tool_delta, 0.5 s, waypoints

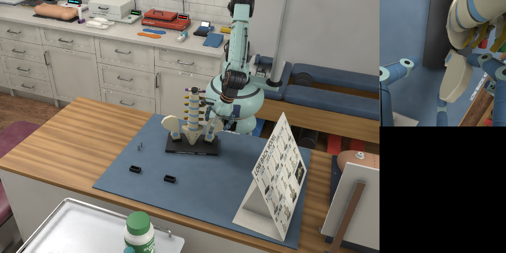R 140 904 1316, -25 96 9, 40 2 92, 81, tips 0 -47 147, 44 23 147, -43 23 147. Base. Camera 1054, 2 57 82, 100 -3 0

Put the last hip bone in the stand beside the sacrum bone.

R498498499500500500514t500492500i505506500m495504499 B500500500
